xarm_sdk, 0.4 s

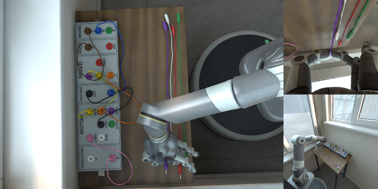R 591 126 59, 7 57 -82, -91 37 18, 4, tips 0 -16 158, 30 106 172, 0 12 160, -30 95 176. Base. Camera 614 12 1373, -4 -11 -99, -90 43 -1
arm.set_servo_cartesian([590.5, 126.4, 58.6, 167.9, 33.3, -118.7])
arm.set_gripper_position(25)
arm.move_thumb(0.0, -15.8, 157.8)
arm.move_index(30.3, 106.2, 171.5)
arm.move_middle(0.0, 12.0, 160.4)
arm.move_ring(-30.3, 94.6, 175.9)
base.move(0.0, 0.0, 0.0)

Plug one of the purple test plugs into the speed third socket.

arm.set_servo_cartesian([600.4, 110.8, 110.9, 174.7, 29.4, -112.8])
arm.set_gripper_position(2)
arm.move_thumb(0.0, -6.8, 152.8)
arm.move_index(30.3, 108.3, 170.4)
arm.move_middle(0.0, -2.0, 152.4)
arm.move_ring(-30.3, 94.3, 175.8)
